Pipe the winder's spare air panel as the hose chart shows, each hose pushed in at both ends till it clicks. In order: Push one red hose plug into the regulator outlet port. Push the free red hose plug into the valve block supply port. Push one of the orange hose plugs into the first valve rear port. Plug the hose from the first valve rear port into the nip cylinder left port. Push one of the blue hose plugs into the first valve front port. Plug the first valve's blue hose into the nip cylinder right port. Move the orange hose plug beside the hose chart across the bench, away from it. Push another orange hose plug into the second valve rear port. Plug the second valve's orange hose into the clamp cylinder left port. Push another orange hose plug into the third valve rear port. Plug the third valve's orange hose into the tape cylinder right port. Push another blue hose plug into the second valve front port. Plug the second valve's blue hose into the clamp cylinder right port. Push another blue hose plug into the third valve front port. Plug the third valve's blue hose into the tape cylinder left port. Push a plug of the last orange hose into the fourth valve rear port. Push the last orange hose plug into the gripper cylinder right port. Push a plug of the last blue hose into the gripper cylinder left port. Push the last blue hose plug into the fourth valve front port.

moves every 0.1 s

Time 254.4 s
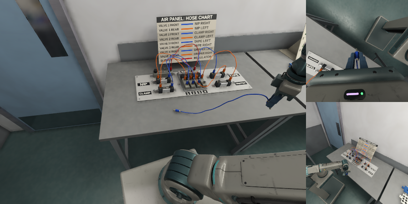C550 R618607336497600503433500426013e584543254

R516508564515522514500e535526529
R503521569517523512500e529524526
R493529569518522510500e523522520
R488531567518521509500
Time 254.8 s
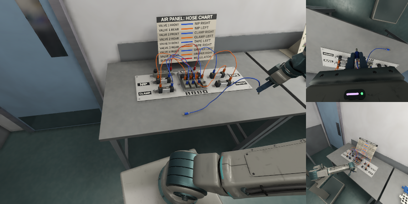C550 R621613362484595527413500450013e597553265

R487533566518519507500
R486533565517518506500
R485531565516516504500
R485529565514515503500
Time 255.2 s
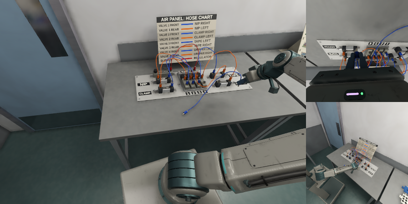C550 R616626389485585551404500473013e602559275

R487524562511512502500e504513540
R489520558509509501500e502513542
R492516549
R493514540
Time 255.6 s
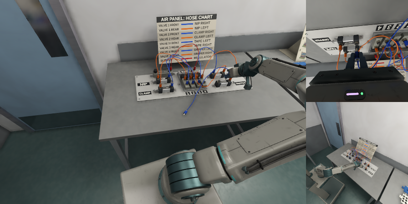C550 R611635412491577563401500485013e603564292

R496516528
R497517517
R499511508
hold
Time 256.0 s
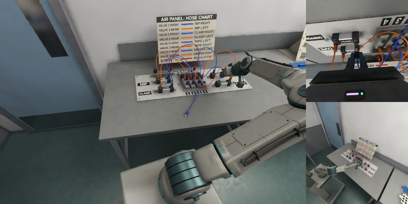C550 R610640420491577563401500486013e603568300

hold
hold
R500507500
R499512501
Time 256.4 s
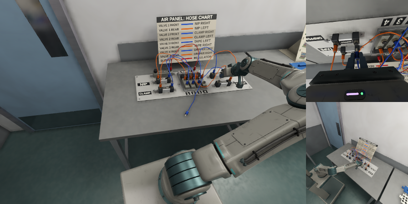C550 R610642420491577563401500486013e603568301

R499515501
R500512500
R500510499
R500510500
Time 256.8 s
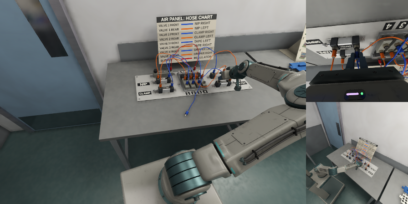C550 R610647420491577563401500486013e604571302

R499511500
R499514500
R499517500
R500520500
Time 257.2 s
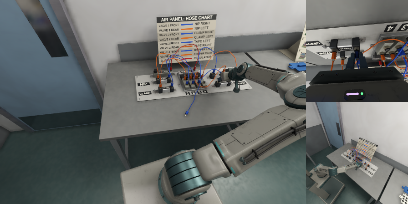C550 R610649421492576565401501486013e604571303

R500520500
hold
hold
R499507500
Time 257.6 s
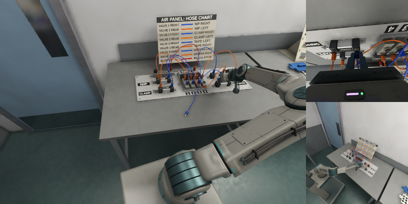C550 R610649421491575565401501486013e605572303

R499500500
R499498500
hold
hold
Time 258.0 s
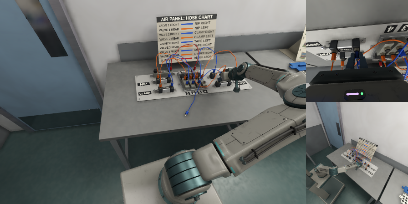C550 R610649420491577563401500486013e604571303

R499498500500500500511
hold
hold
hold
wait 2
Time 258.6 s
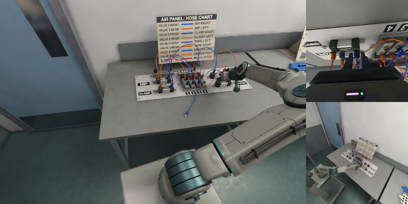C550 R610649420491577563401500486024e604571303

R501489489500500501506
R503478478
R506470463
R503471455499501500500e496476456
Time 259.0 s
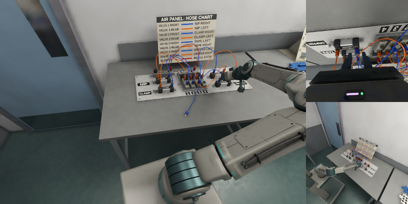C550 R611642413491577563401500486030e603566294

R488477449490505499500e477458469
R470485449479509498500e455444491
R457492457472512498500
R456496465470514499500
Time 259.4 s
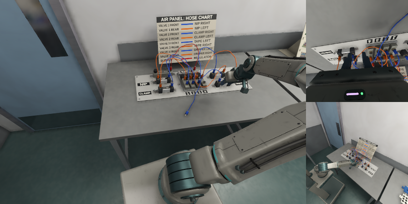C550 R602635393498590544400500497030e589547288

R459497470469514501500
R459497473469514502500
R460498476469514504500e484500533
R460499477469515505500e493508535
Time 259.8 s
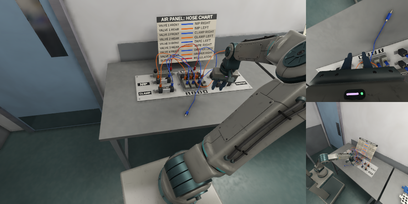C550 R585634381500600504401500516030e576540300

R460502477469515507500
R459503478469514508500
R458506477470514510500
R458510476471514511500
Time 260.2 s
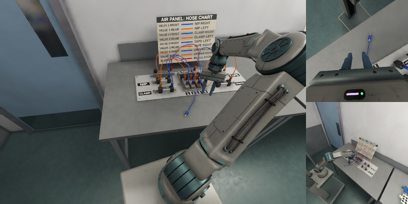C550 R568636372486592464407500536030e575546313

R457517475472514513500e512529528
R458523476474513513500e515532526
R466529481479511511500e515532523
R476532486486508508500e513529520
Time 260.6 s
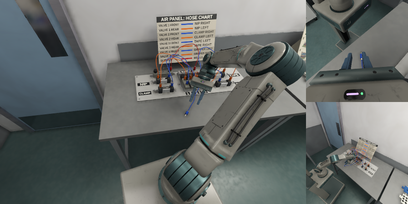C550 R552644363463570439414500552030e580557323

R486530492492504505500e510524514
R493525496e507517510
R498515499
hold
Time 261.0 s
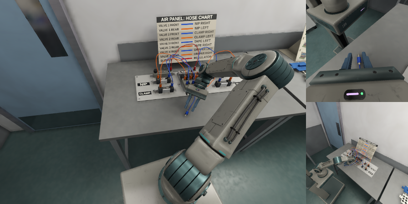C550 R549654361458564436416500555030e583565328

R500501500
hold
R499501501500500500493
R498508502500499500500
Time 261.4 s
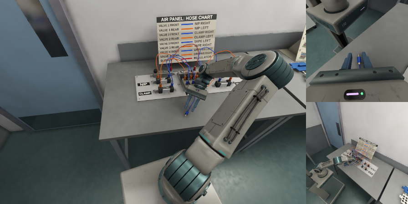C550 R549654361458564436416500555028e583565328

R497516504
R497520503500499500500
R499518501
R500514499
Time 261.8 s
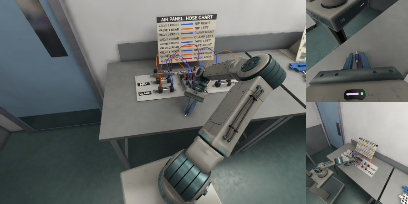C550 R548661362459564435416500554023e583570332

R500510500
R500506500
R500503500501500500477
hold
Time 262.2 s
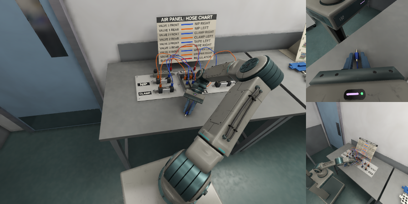C550 R547664362458564435416499554014e584571333

R501503499
hold
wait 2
R504489502501499498500
R508474505503498497500e495482490
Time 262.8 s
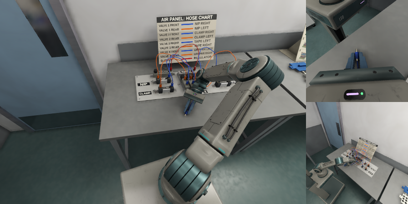C550 R548663362459565436416500554013e583570332

R510457510509495494500e489467482
R513450513515492492500
R517447517521489489500
R520448520524488488500
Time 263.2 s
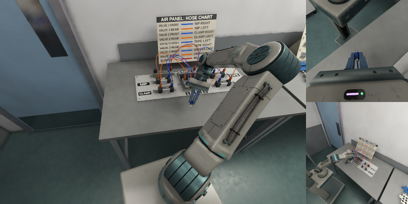C550 R553644367473580446411499545013e577554323

R522451522527487488500
R523457523528486490500e479463459
R524462524529486491500e483470459
R526466526529486492500
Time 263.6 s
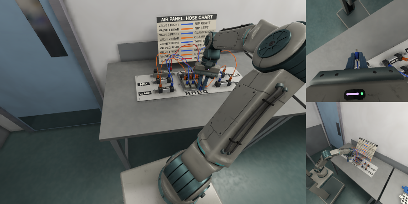C550 R562626377494598479404499527013e568538307

R527470528530486494500
R528475531530486495500
R530481535530487497500
R530490540530487498500e518503480
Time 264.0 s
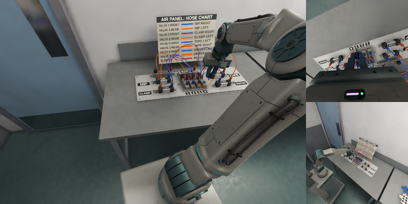C550 R574615389501598520400500507013e564532294

R527507544531487500500e534515489
R522524546530487501500e546526498
R514538543525489502500
R508544537519491502500
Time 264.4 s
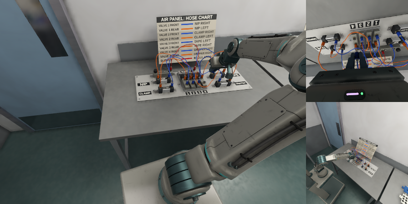C550 R583622407494583556401500490013e580541293

R504544529511495501500
R502540522
R500533515
R499527510
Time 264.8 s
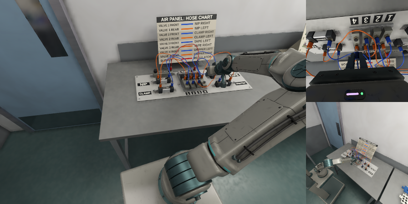C550 R584637417491577564401500486013e588551302

R500515505
R499506502
hold
hold
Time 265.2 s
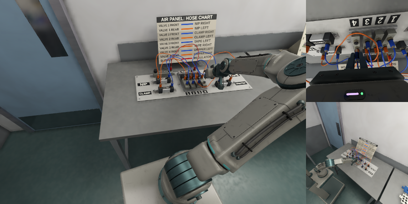C550 R584641418491577564401500486013e588552305

R500507499
R500513499
R499515499
R499512500
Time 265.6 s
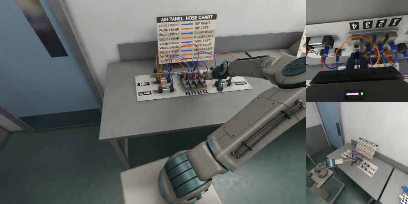C550 R584645418491577563401500486013e589554306

R499510500
R500510500
R500512499
R499514499
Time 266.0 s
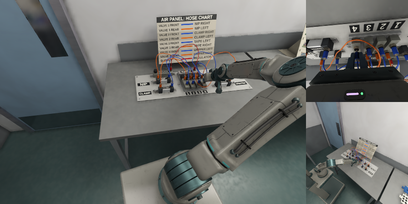C550 R584649418492576564401501486013e589555308

R499517499
R499520499
R499519499
hold
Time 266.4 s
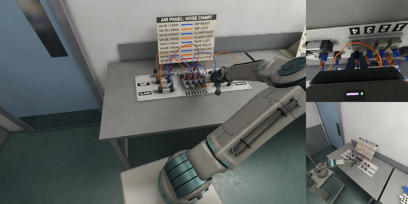C550 R585650419492574566401501486013e590556309

hold
R499507499
R499500499
R499498499
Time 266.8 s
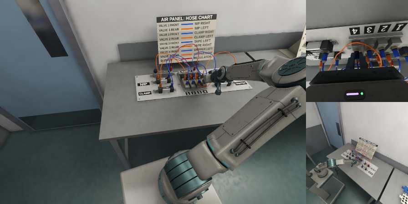C550 R584650418491575565401501486013e589555308

hold
hold
R499498499500500501511
hold
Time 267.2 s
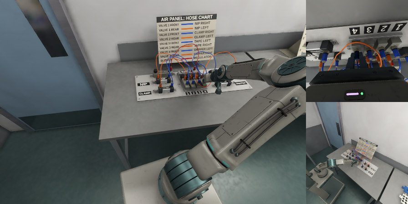C550 R584650418491577564401500486013e589555308

hold
hold
hold
hold
R501489490500500500506
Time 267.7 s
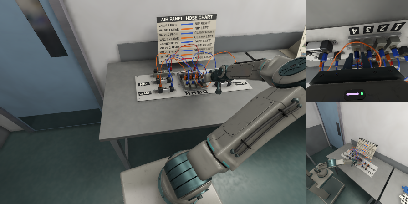C550 R584650418491577564401500486024e590555308

R502477479
R505468463
R506466454498500500500
R508464446492500499500e493478445
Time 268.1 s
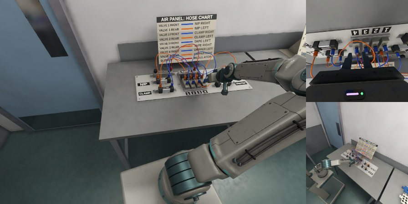C550 R586639405491577563401500486030e588548293

R509461442486500498500
R509460443482500498500
R508460447481500498500
R506463455483500498500
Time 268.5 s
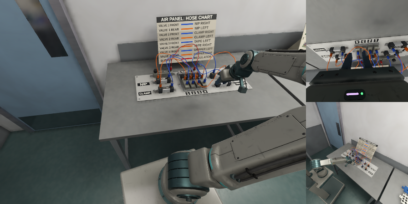C550 R589623382494589545401500486030e580538275

R505467462487500499500
R504474470492500500500
R504481478
R502489488e497499488
